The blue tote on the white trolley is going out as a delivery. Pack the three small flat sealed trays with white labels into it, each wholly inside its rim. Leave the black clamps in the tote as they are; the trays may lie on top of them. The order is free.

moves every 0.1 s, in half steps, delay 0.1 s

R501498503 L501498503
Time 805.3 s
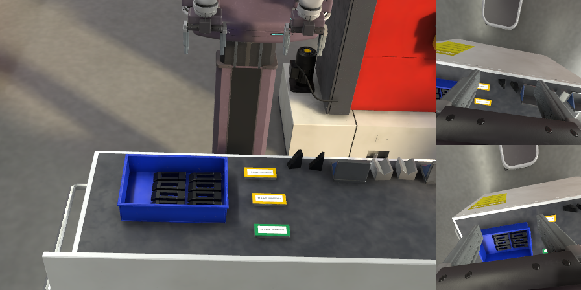C542 R499734610500600499600500500094e497638668 L575741623500600500600500501094e586637673

R501504503 L501504503
R499518502e500518500 L499518502e500518500
R499534502e500536500 L499534502e500536500
R499546502e500546500 L499546502e501546498
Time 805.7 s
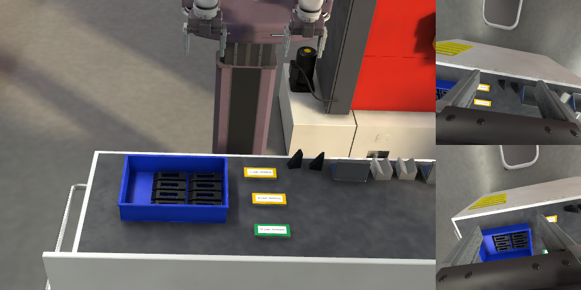C542 R499737610500600499600500500094e497639667 L575744623500600501600500501094e586638673

R501550503e500544496 L501550503e500544496
R501548503e500542496 L501548503e500544496
R501540503e500542500 L499540502e500542500
R499534502e500542504 L499534502e500540504
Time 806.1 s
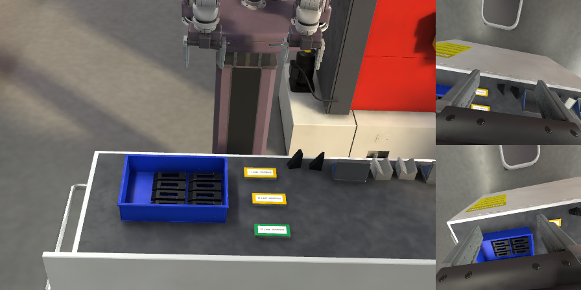C542 R499747610500600500600500500094e497648666 L575755623500600501600500501094e586648672

R499522502e499536508 L501524503e503536510
hold
hold
hold
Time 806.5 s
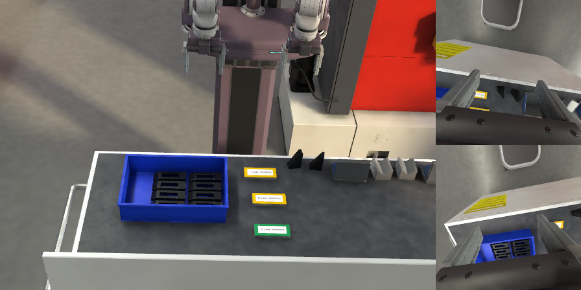C542 R499751610500600499600500500094e497655668 L575759623500600500600500501094e586655673

hold
hold
R515518489501516498468
R532536474503530497500
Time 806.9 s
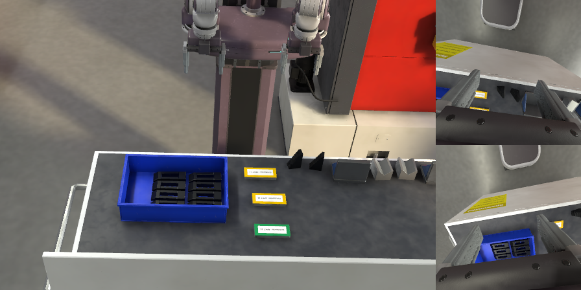C542 R500751610501600499600499499093e497655667 L575759623500600501600500501094e586654673

R539546466503538497500
R540548464503538497500
R540546464501540496500
R539546466501540496500
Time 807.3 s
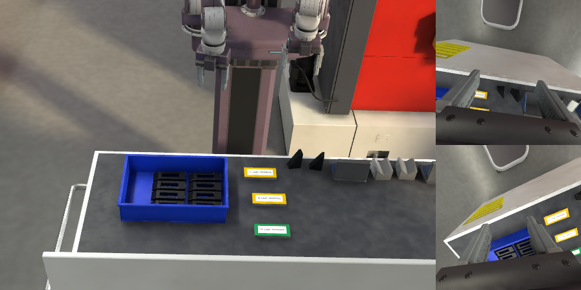C542 R508761603503600502596498472062e499660656 L575759623500600501600500501094e586654673

R540546468501538496500
R540546468501538496500
R539546466501540496500
R540546464503540497500
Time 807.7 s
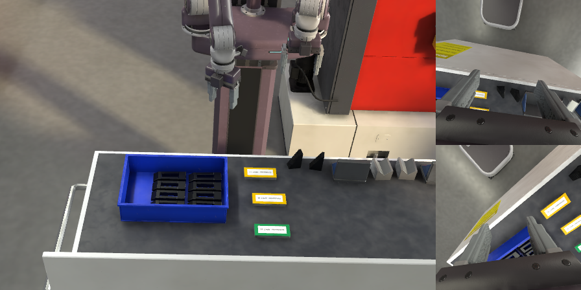C542 R516771595506600503584497446062e503666645 L575759623500600500600500501094e586654673

R540546464502540494500 L499498502
R539544466501538496500
R539544466501538496500
R539546466501538496500
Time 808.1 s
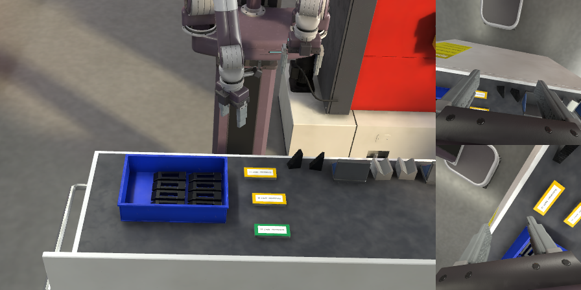C542 R524780587509600504565497424062e507675635 L575759623500600501600500501094e586654673

R539546466501540496500
R540546464501540496500
R540544464501540496500
R540544464502540494500
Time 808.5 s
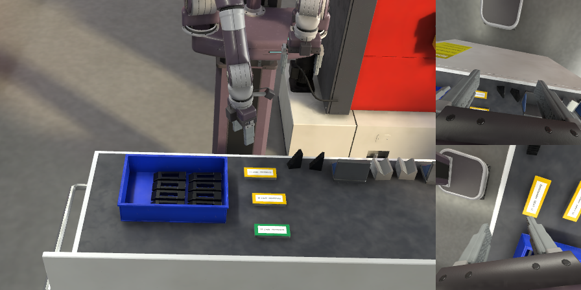C542 R533790579512599503541498409062e512685627 L575759623500600500600500501094e586654673

R538546463502538494500
R538546463501538496500
R539544466501538496500
R535538471501534496500
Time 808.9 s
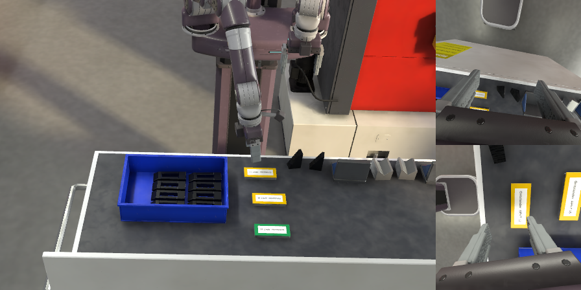C542 R541800571516599502514500401062e516697621 L575759623500600500600500501094e586654673

R520524482499522497500
R507508494
hold
hold
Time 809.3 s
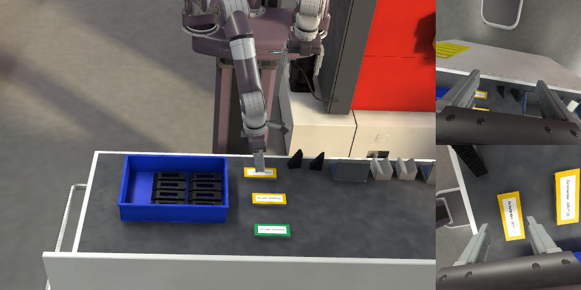C542 R545805568517599500501500400062e518704618 L575759623500600501600500501094e586654673

hold
hold
R499498502
hold
hold
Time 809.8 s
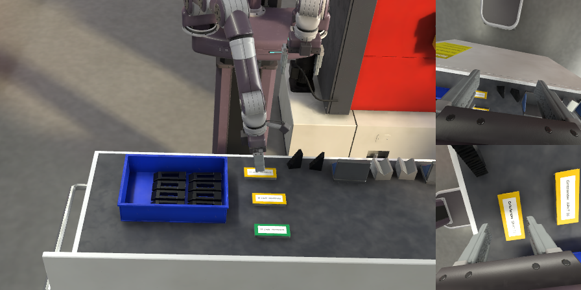C542 R544804568517598500501500400062e518703618 L575759623500600501600500501094e586654673

R504514495500502500500
R509532488
R507542492500502500500
R503538499
R501530503
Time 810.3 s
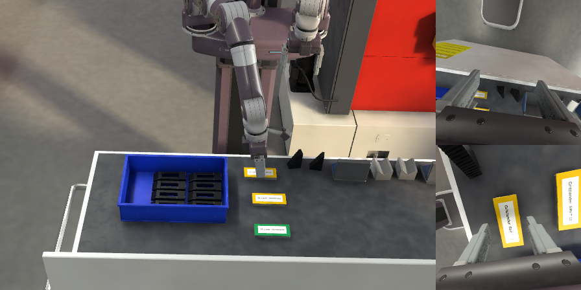C542 R546810566517599500500500400062e519709617 L575759623500600501600500501094e586654673

R499520502
R499510502
hold
hold
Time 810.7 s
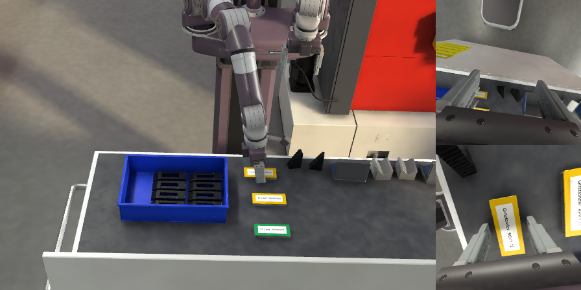C542 R546815566517598500500500400062e520713616 L575759623500600501600500501094e586654673

hold
R499498504500500500472
hold
hold
hold
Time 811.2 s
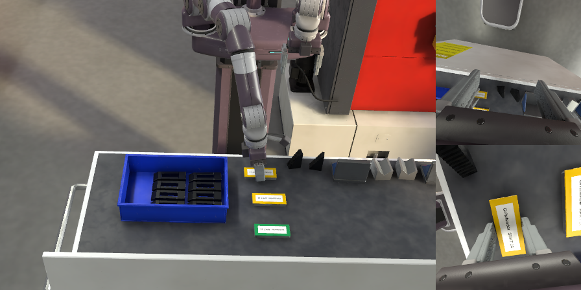C542 R546815566517598500500500400039e520713616 L575759623500600501600500501094e586654673

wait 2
R500462500500504500500
R498426499500508500500
R493398497500512500500
R486390497500518500500
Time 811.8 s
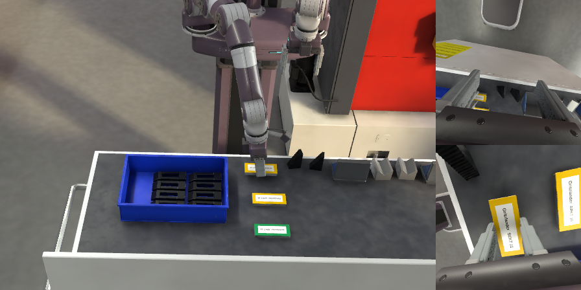C542 R546808566517598499497500400039e519707617 L575759623500600501600500501094e586654673

R471386491500522500500
R454396486502522501500
R430418475502524501500
R411446470500524500500
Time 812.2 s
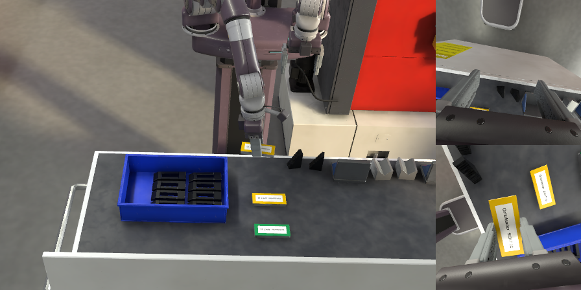C542 R540786564517598497483500401039e514693622 L575759623500600501600500501094e586654673

R396472464500522500500
R392492463500522500500
R392512463499522502500
R400530465499522502500
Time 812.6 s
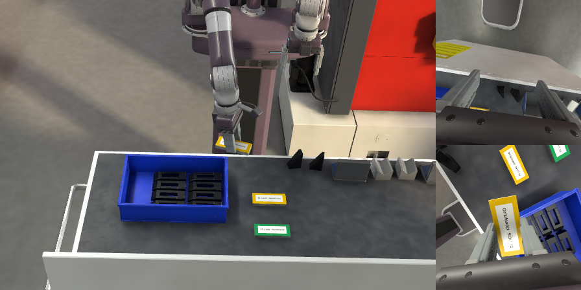C542 R520779556517598495467501406039e503691621 L575759623500600501600500501094e586654673

R419560475499522502500
R443584482497520501500
R468588490
R486574497
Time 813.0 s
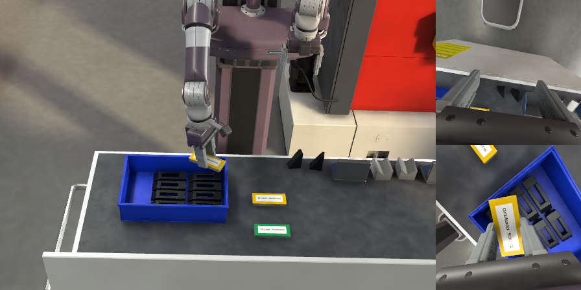C542 R503791550516598492453501412039e495701615 L575759623500600501600500501094e586654673

R497542501
hold
hold
hold
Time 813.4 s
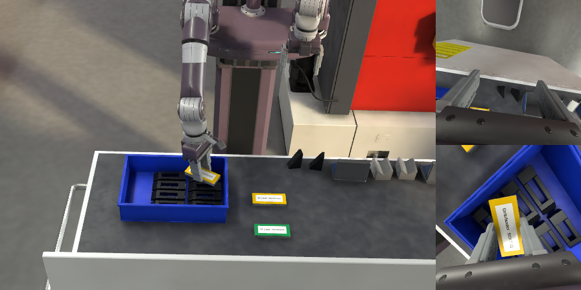C542 R501801549515598491451500413039e494708613 L575759623500600501600500501094e586654673

hold
hold
R501516503
R501530503
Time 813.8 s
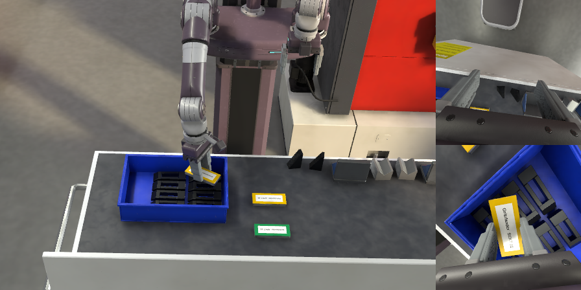C542 R501801549515598491451499413039e494708613 L575759623500600501600500501094e586654673

R501534503
R499528502
R499520502
R500514504
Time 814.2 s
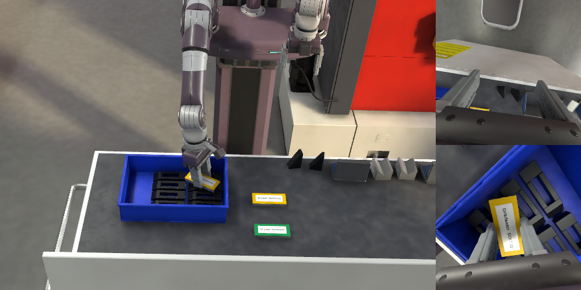C542 R501809549515598491451500413039e494713612 L575759623500600501600500501094e586654673

R501506503
hold
hold
hold
R501498503500500500513
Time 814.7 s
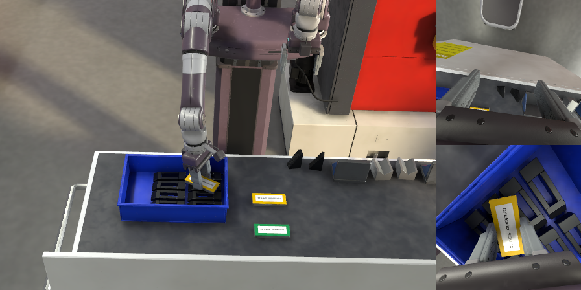C542 R501810549515598491451500413039e494714611 L575759623500600501600500501094e586654673

hold
hold
hold
R499498502
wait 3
R503468503499500497500
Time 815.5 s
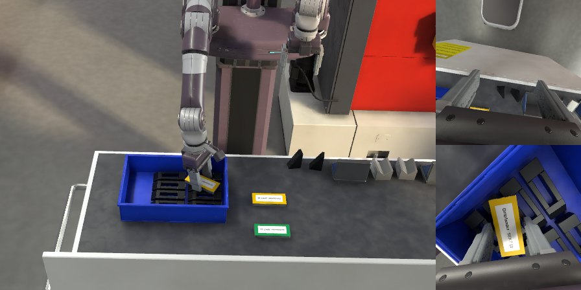C542 R501810549515598491451500413052e494715611 L575759623500600501600500501094e586654673

R508436501498498495500
R526416495495496490500
R549416491493494484500
R575434484492492482500
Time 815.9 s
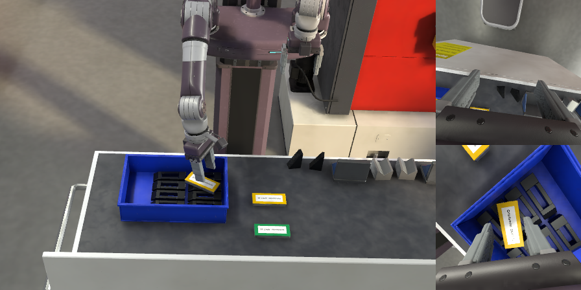C542 R505797548521597489453500412052e494707613 L575759623500600501600500501094e586654673

R593460480492492482500
R605480478493492480500
R609492478493492480500
R609500478490492481500
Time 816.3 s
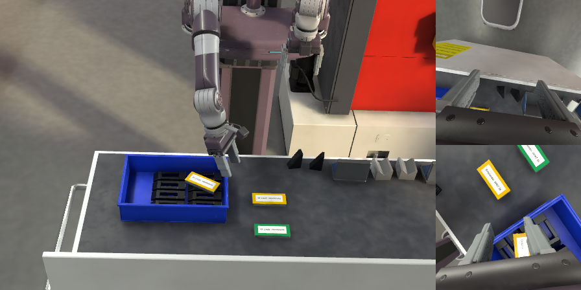C542 R524789544534593485458501409052e499704614 L575759623500600501600500501094e586654673

R607504479490492481500
R600520481490492481500
R588538483490492481500
R562552490492494482500
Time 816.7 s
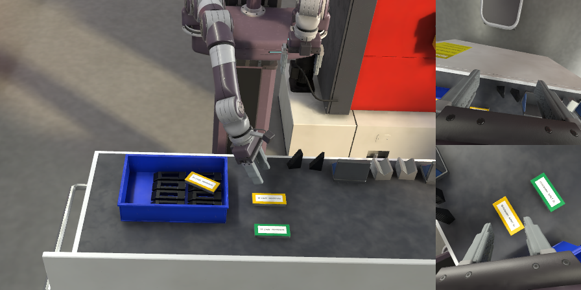C542 R546792540547587483464500407052e508713613 L575759623500600500600500501094e586654673

R533554493492496486500
R511536498495498492500
hold
hold
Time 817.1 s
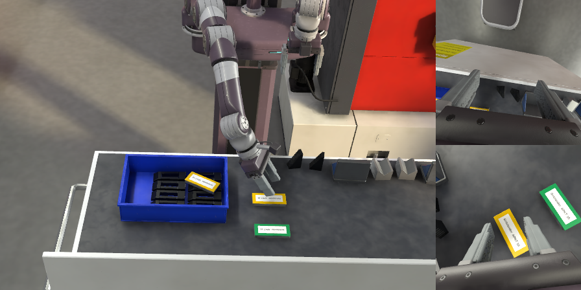C542 R553801538554582481467500406052e510725611 L575759623500600501600500501094e586654673

hold
R501522503500502500520
R502542501
R501550503
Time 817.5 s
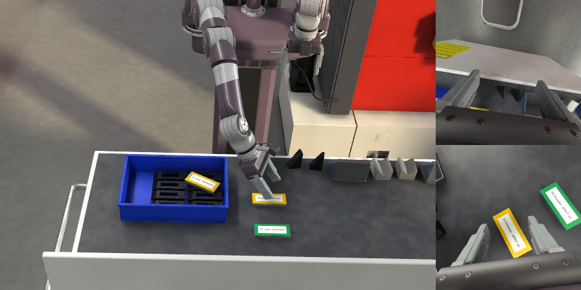C542 R553804538554582480466500406073e510726611 L575759623500600501600500501094e586654673

R499542502
R499534504
R499522504
R499510502
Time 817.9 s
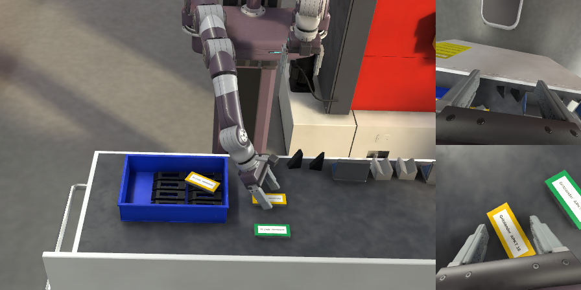C542 R553813538554582480466500406072e510735611 L575759623500600501600500501094e586654673

hold
hold
R500498504
hold
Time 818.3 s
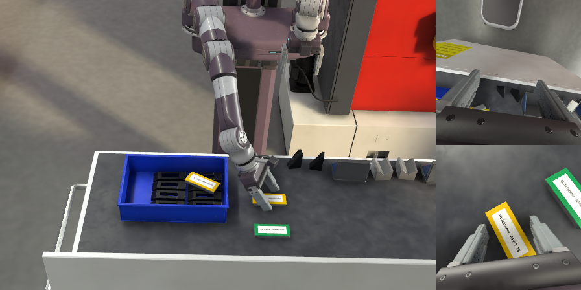C542 R553814538554582480466500406072e510737611 L575759623500600501600500501094e586654673

hold
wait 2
R499498502500500500461
hold
hold
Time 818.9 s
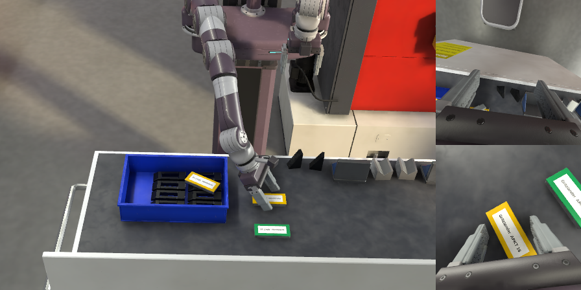C542 R553814538554582480466500406065e510737611 L575759623500600501600500501094e586654673

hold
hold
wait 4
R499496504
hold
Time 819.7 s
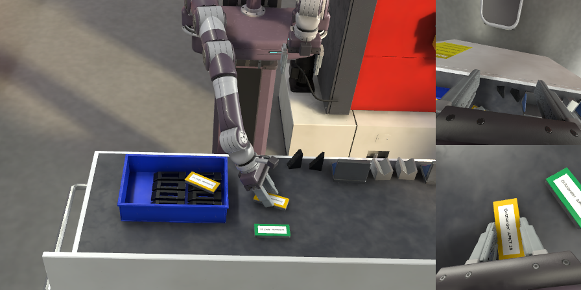C542 R553814538554582480466500406039e510737611 L575759623500600501600500501094e586654673

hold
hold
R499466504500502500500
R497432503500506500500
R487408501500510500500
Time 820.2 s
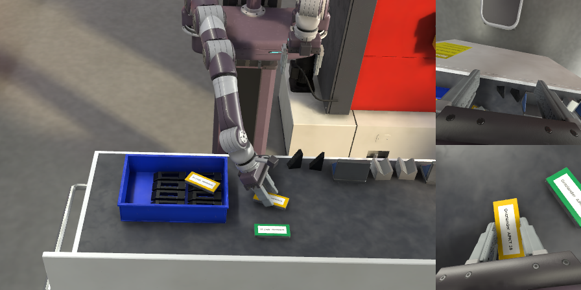C542 R553812538554582480466500406039e510734611 L575759623500600501600500501094e586654673

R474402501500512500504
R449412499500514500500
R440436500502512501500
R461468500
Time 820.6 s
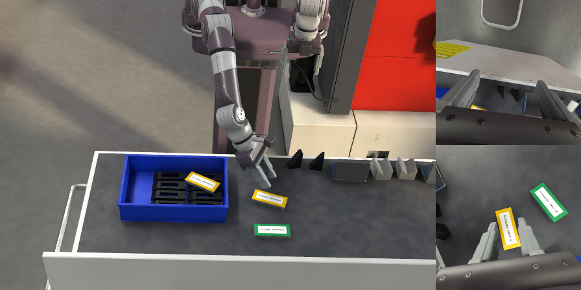C542 R547793537552582475457499410034e507714613 L575759623500600501600500501094e586654673

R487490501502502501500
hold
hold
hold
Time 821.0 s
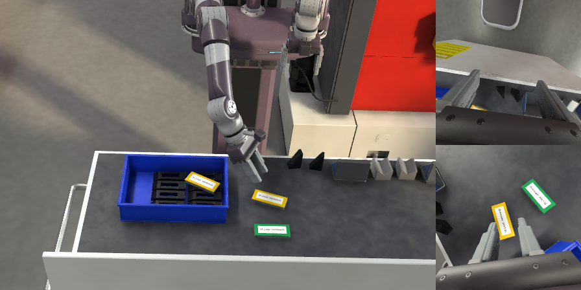C542 R542789537551582474455500411034e505710613 L575759623500600501600500501094e586654673

hold
R510516506501498503530
R521536506502496505500
R529552507502496505500
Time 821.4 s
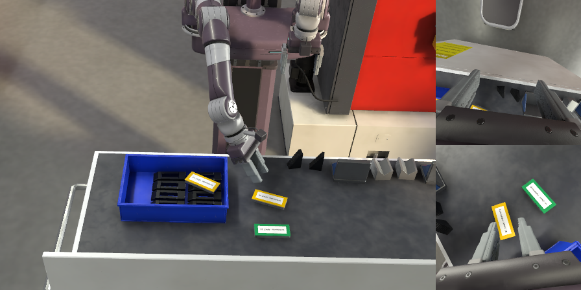C542 R543790538551582475455500411038e506711613 L575759623500600501600500501094e586654673

R529558507502496505500
R524562509502496507500
R516558508502496507500
R509550505
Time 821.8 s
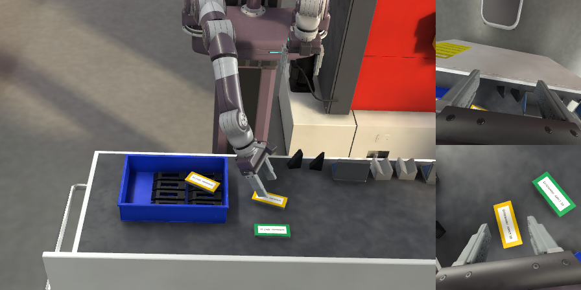C542 R549803539547585478458500409064e510722612 L575759623500600501600500501094e586654673

R503540503501498503500
R499530502
R499522502
R499510502
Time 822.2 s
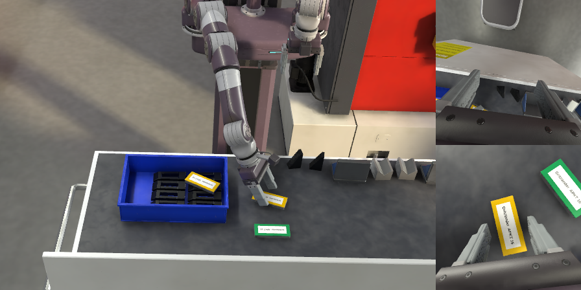C542 R550812539546587480460500408064e512731611 L575759623500600501600500501094e586654673

hold
hold
hold
R499498502500500500470
hold
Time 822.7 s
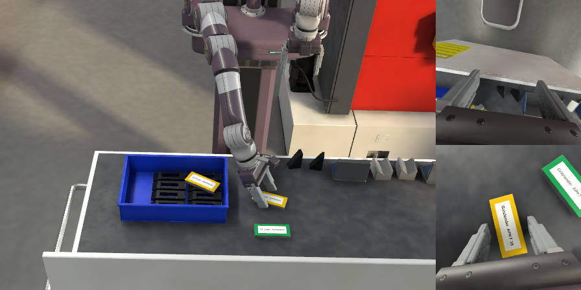C542 R550814539546587480460500408064e512732611 L575759623500600501600500501094e586654673

hold
hold
hold
R499496504500500500494
hold
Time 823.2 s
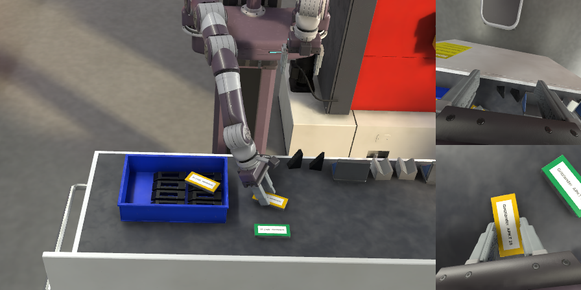C542 R550814539546587480460500408039e512733611 L575759623500600501600500501094e586654673

hold
hold
R499468502498502499500
R497436501498504499500
R489410502500508500500
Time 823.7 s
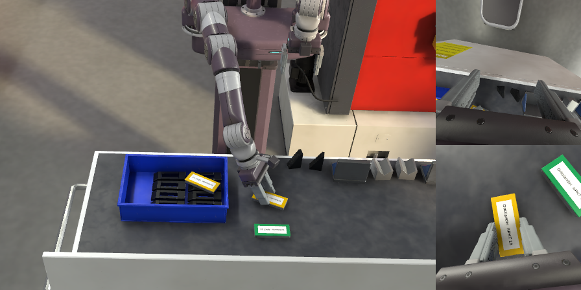C542 R550812539546586479459500409039e512730611 L575759623500600501600500501094e586654673

R474404501502512501500
R449410498502514501500
R428428498500514500500
R409456497500514500500
